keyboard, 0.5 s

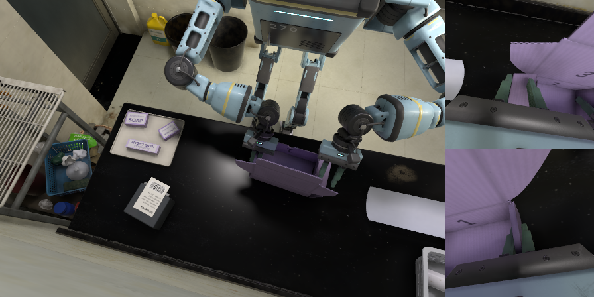R 63 913 307, -21 78 -58, -94 0 35, 9. L 280 818 221, -22 77 -60, -93 1 36, 32. Base. Camera 941, -5 92 38, 100 5 0

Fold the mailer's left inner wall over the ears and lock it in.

R> x3 L> a15 f60 w6 z34
